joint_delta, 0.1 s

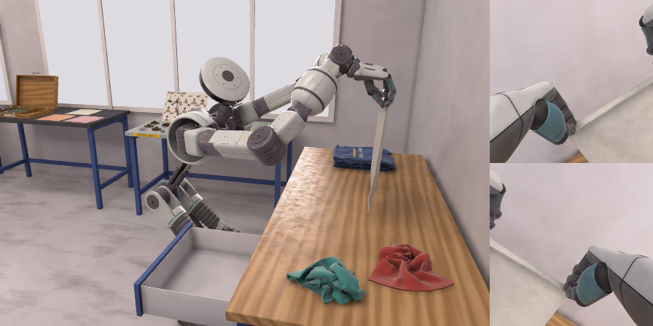R joints 130 26 -52 88 50 -88 39, 889 -61 1317, 38 6 -92, 91 15 38, 0, tips 20 51 153, 31 60 154, 6 64 154. L joints 151 42 -83 96 60 -84 60, 853 184 1315, 38 6 -92, -91 -14 -39, 0, tips 19 -53 151, 26 -65 153, 4 -68 154. Torso joints 317. Base. Camera 1023 -1729 1587, -38 87 -31, 92 40 0

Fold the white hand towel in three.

R501478496467472533495500t506533485i497480490m501489494 L490500503471478531480500t506472487i503518492m502511495 B500500500
